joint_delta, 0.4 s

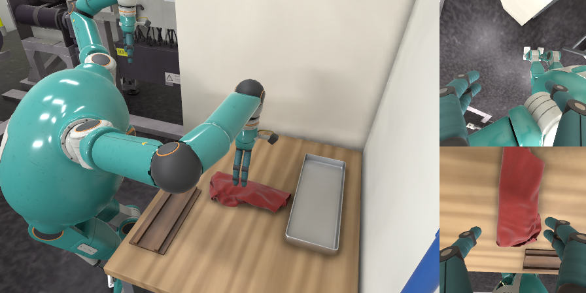R joints 126 88 -85 111 -71 91 -11, 468 -282 972, 0 0 -100, -49 -87 0, 104, tips 0 -61 146, 12 60 147, -12 60 147. L joints 103 128 -27 133 -30 113 -39, 197 327 1101, -10 -1 -99, -1 -100 1, 106, tips 0 62 145, 12 -61 146, -12 -61 146. Torso joints 384. Base. Camera 209 -950 1583, 21 77 -60, 97 -26 1

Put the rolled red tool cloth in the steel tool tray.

R500494500492500500572501t500500500i500500500m500500500 L500500500500500500500501t500501500i500501500m500500500 B500500500
